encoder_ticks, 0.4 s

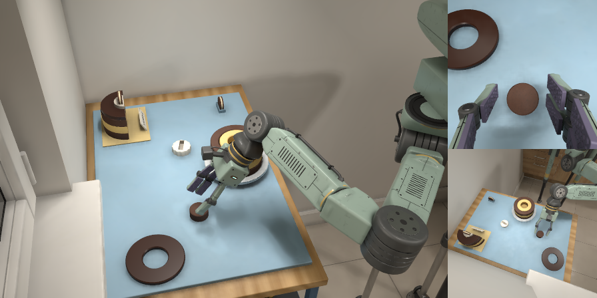R joints -55 97 81 127 -65 -80 107, 750 -64 76, 61 -2 -79, -3 -100 0, 60. Torso joints 619. Base. Camera 876 737 943, -17 -73 -66, -97 23 0
1421,3156,2975,3490,1305,1134,3264,60,619,0,0,2048

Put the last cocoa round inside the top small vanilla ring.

1420,3153,2977,3490,1305,1136,3266,60,619,0,0,2048
